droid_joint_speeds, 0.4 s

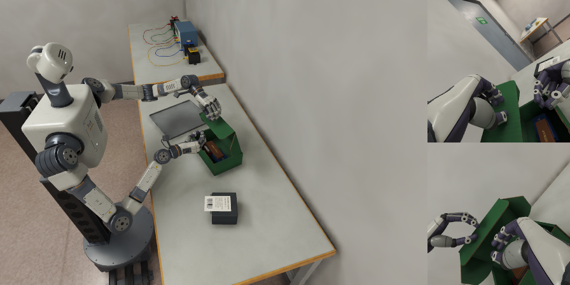R joints 20 13 -46 110 -25 -35 135, 569 74 997, 45 89 -1, 89 -45 0, 6, tips 15 36 124, 24 58 126, 7 57 126, -10 40 66, -22 39 60. L joints 52 38 -35 96 83 -56 -28, 635 116 1053, 33 -37 -87, -42 77 -48, 16, tips 17 -31 124, 21 -62 125, 4 -62 125, -13 -63 122, -28 -65 109. Torso joints 682. Base. Camera 538 -845 1807, 8 72 -69, 99 -11 0

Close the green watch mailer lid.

[0.00, 0.00, 0.00, 0.01, 0.00, 0.00, 0.00, 0.93, 0.000, 0.000, 0.000, 0.000, 0.000, 0.000, 0.000, 0.000, 0.000, 0.000, 0.000, 0.000, 0.000, 0.000, 0.000, 0.17, -0.05, 0.03, -0.16, 0.14, -0.20, 0.24, 0.78, -0.002, 0.000, 0.001, 0.000, 0.000, 0.000, 0.000, 0.000, 0.000, 0.000, 0.000, 0.000, 0.000, 0.000, 0.000, 0.000, 0.000, 0.000, 0.000]
